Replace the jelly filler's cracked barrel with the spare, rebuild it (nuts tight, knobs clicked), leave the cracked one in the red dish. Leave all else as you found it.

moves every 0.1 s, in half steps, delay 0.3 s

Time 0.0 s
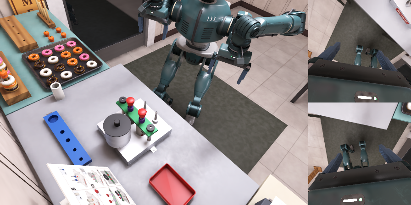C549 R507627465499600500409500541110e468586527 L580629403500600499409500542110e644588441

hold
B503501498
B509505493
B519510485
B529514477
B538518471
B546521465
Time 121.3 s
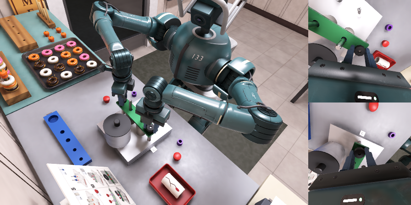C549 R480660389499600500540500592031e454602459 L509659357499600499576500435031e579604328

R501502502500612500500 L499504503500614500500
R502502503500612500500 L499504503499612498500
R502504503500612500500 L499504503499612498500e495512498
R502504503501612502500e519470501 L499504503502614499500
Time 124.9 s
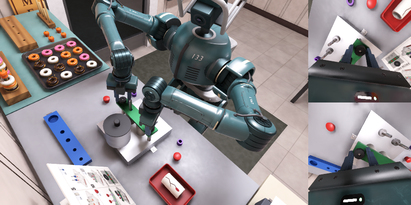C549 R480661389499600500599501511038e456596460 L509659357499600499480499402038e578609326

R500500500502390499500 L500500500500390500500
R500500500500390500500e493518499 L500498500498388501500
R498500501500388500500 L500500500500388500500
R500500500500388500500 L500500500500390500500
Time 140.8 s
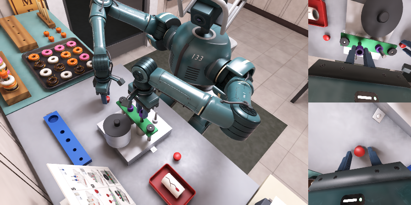C549 R456687413499600500494500400048e448603482 L501651366499600500434500575023e567606331

R500508500 L500524500
L500512500
hold
R500500500500500500460 L500502500500500500515
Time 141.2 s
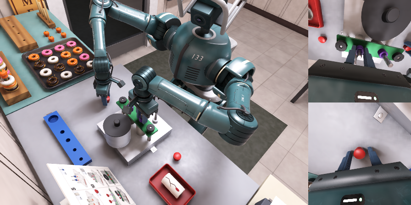C549 R456689413499600500494500400048e448604481 L501659367499600500434500575023e567609330

R500500500500500500460
R500500500500500500460 L500500500
R500500500500500500460
hold
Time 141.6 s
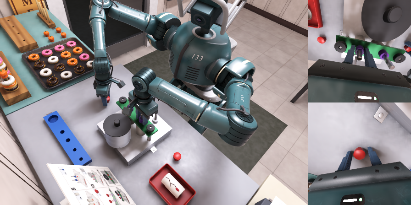C549 R456689413499600500494500400040e448604481 L501659367499600500434500575037e567610330

hold
R500496500 L500496500
R500484500 L500478500e503482505
R503468498 L500454500500500500510
R509446492 L503424498
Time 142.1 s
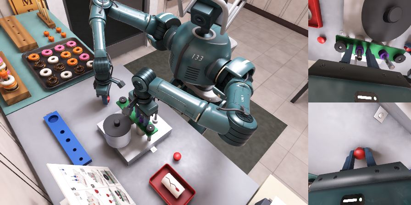C549 R456689413499600500494500400031e448604481 L501659367499600500434500575038e567610330

R518426483 L508404493
R526418474 L520406486
R533420465 L533424477
R537422461 L551464464
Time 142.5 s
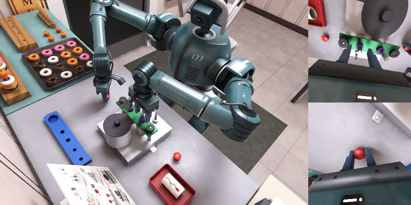C549 R458680412499600500494500400031e450599482 L501647366499600500434500575048e568603332

R541424459e526460465 L565504456e571510476
R543428458e529462463 L570540454
R543430455e530466460 L568562455
R545432454 L563576457
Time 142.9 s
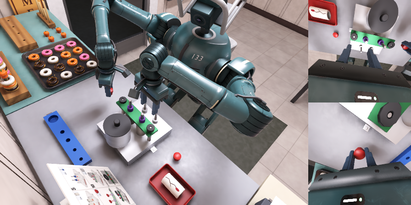C549 R465663404499600500494500400031e455591475 L510635360499600500434500575048e578601329

R546434451 L561582461
R548438450 L556586464
R549440449500498500500 L552588466
R548448450 L547590469
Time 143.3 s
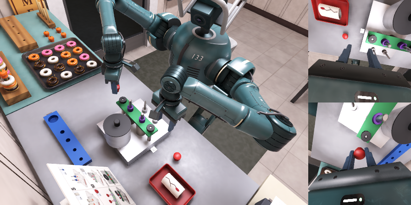C549 R474647394499600500494500400031e462585466 L524648350499600499434500575048e595611324

R545462454 L541590475
R531486466 L527572483501500502500
R517502481 L516548491e521512504
R505508493 L507524496500500500500
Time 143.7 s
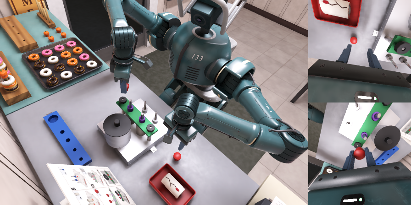C549 R485635383498600500494500400031e470581455 L535668343499600499434500575048e608622323

hold
hold
hold
R498512501
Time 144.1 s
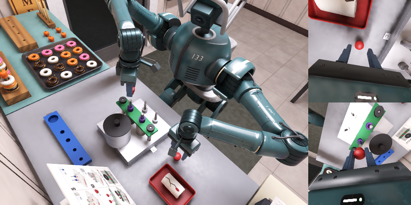C549 R488635379499600500494500400031e472581452 L538677341499600499434500575048e612624323

R497526499 L500502500
R497534499 L500506500
R500534500 L500510500
R500534500 L500514500
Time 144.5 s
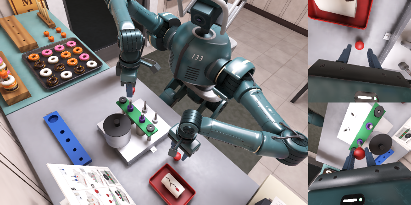C549 R488637379499600500494500400031e471582452 L538677341499600499434500575048e612624323

R500532500 L502516499
R500530500 L502520499
R500528500 L501520502
R500528500 L501520502
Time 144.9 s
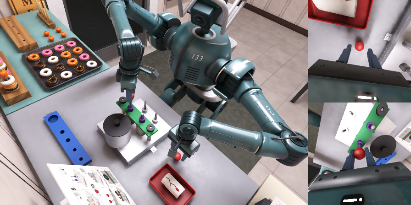C549 R488644379499600500494500400031e469584451 L538679341499600499434500575048e612625323

R500532500 L500518500
R499536498 L499516498
R498536501 L499514498
R498534501 L500512500
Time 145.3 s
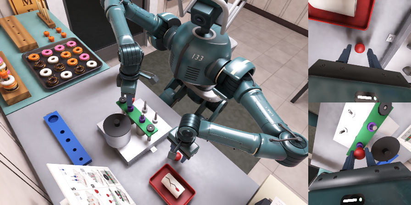C549 R488649379498600500494500400031e468586451 L538683341499600499434500575048e612626323

R498536501502500499500 L499510498
R498532501 L499510498
R498526501 L497508499
R498516501 L497506499
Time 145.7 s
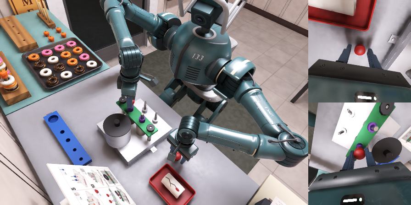C549 R488651379498600499494499400031e468586451 L538686341499600499434500575048e612627323

R498504501
L499502498
R500502500
hold
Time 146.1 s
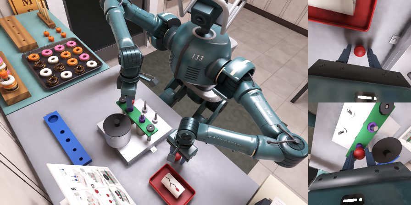C549 R488651379499600500494499400031e468586451 L538688341499600499434500575048e612627323

hold
R501502502500500500516 L500500500500500500460
Re504494500 L500500500500500500460
L500500500500500500460
R500500500 L500500500500500500466
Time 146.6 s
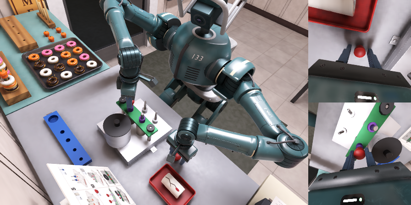C549 R488651379499600500494500400032e468586451 L538688341499600499434500575048e612627323

hold
hold
R500492500 L500490500
R500480500 L500474500
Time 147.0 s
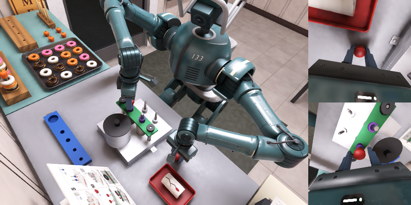C549 R488651379499600500494500400047e468586451 L538688341499600499434500575030e612627323

R499464503 L493450504
R499450507 L484424512
R499444523 L470410519
R499446547 L459408525e446454498
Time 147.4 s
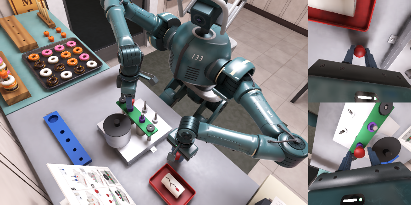C549 R488647379499600500494500400047e469584452 L538682341499600499434500575030e611626323

R495452565 L453414531e436450501
R496460574 L448418534e431454504
R498468577 L443422537e427454509
R497476580 L439426539500500500500
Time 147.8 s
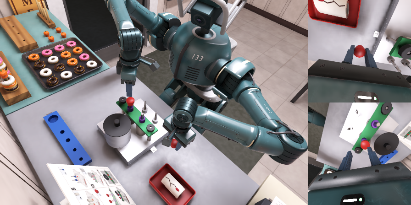C549 R487636388499600499494499400047e468580461 L530663347499600499434500575030e601617323

R496482583 L437430543
R497488584 L433434545
R497496580503500501500 L431442544
R497506575 L431450544
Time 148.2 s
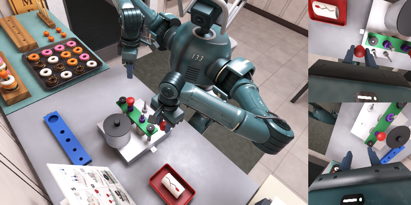C549 R487630405499600499494499400047e465578477 L517646355499600500434500575030e585607326

R497516557 L443470537498500501500e441470533
R498520533 L464496525
R501516513 L482508513
R501508502
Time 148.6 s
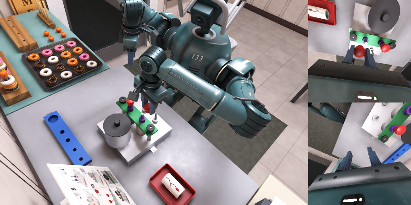C549 R486631421499600500494500400047e463580492 L503636365500600499434500575030e569600333

hold
L500502500
hold
hold
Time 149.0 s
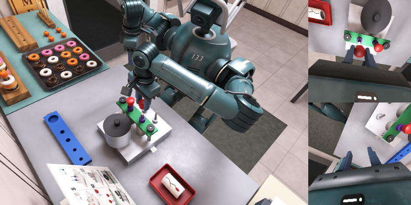C549 R486633423499600500494500400047e462581493 L501637367499600499434500575030e567599334

L502512499
L502526499
L502534499
L502536499
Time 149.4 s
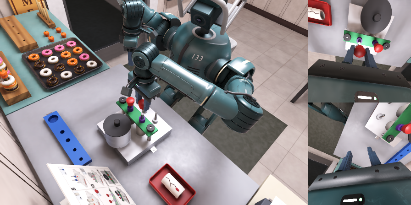C549 R486633423499600500494500400047e462581493 L501638367499600499434500575030e567600333

L500534500
L500530500
L500530500
L500528500
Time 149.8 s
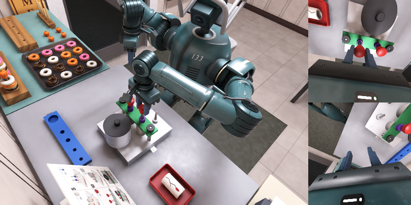C549 R486633423499600500494500400047e462581493 L501645367499600499434500575030e567603332

L500528500
L500532500
L502536499
L502538499
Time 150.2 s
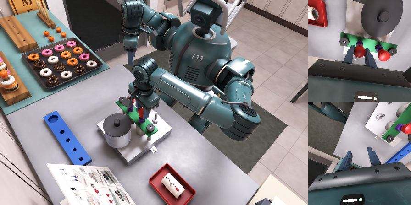C549 R487633423499600500494500400047e462581493 L501649367498600499434499575030e567605331

L502532499
L502526499
L502516499
L502506499
L502504499e499494503
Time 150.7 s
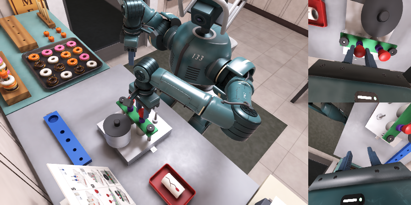C549 R487633423499600500494500400047e462581493 L501650367498600499434499575030e567606331

Re505494504
hold
hold
L500500500500500500500
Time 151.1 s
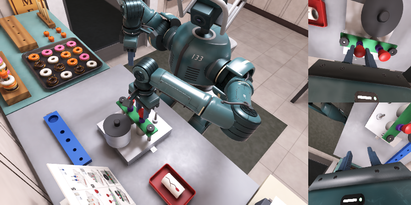C549 R486633423499600500494500400047e462581493 L501650367498600499434499575030e567605331

hold
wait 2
L500500500500500500516
hold
hold
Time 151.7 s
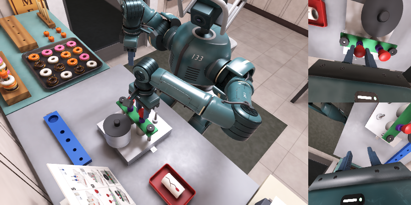C549 R486633423499600500494500400047e463580493 L501650367498600499434499575030e568605331

hold
hold
L500488500501500497500
L502472499
L508454498
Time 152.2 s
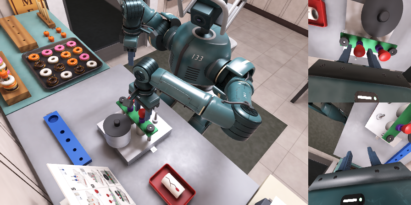C549 R486633423499600500494500400047e463580493 L501650367498600499434499575046e567605331

L520442498
L542442493
L565446489
L582456486e576480489
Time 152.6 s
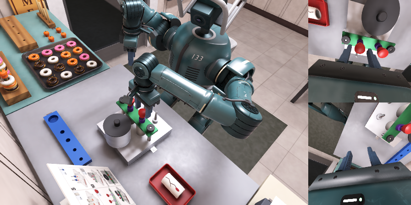C549 R486633423499600500494500400047e463580493 L502642366499600500434500575046e569602332

L588466485e588476494
L591476486e590488493
L592484485
L590496484
